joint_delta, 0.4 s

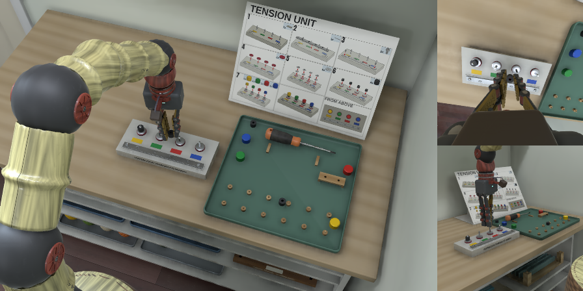R joints -20 11 30 90 0 49 -11, 563 188 93, 0 -1 -100, 51 -86 1, 16. Torso joints 141. Camera 35 -401 1153, 44 35 -83, 60 -80 -3

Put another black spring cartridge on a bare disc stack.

R463522496478507502533494
